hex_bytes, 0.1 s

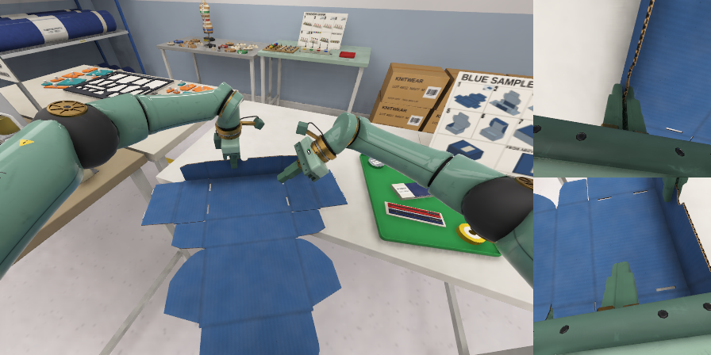R 45 400 414, -73 69 -4, -14 -9 99, 0. L -103 420 500, -2 99 10, 13 10 -99, 3. Base. Head 7 44. Camera 1286, 0 69 72, 100 0 0

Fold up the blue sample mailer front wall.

800800800800800800FFF800800800800800800FFF80F81F7F2800800
